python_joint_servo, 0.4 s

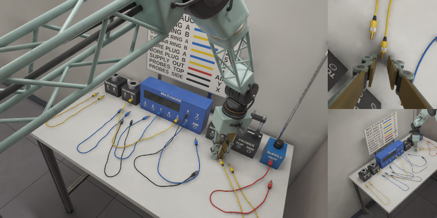R joints 20 62 80 0 38 -62, 891 -314 25, -1 0 -100, -67 74 0, 26. Torso joints 239. Base. Camera 193 -384 754, 70 37 -62, 52 -85 8
arm.servo_j([0.349, 1.087, 1.401, -0.007, 0.658, -1.083])
arm.gripper.move(0.026)
torso.move(0.239)
base.move(0.000, 0.000, 0.000)

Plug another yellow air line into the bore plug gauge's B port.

arm.servo_j([0.361, 1.082, 1.418, 0.001, 0.644, -1.102])
base.move(0.000, 0.000, 0.001)
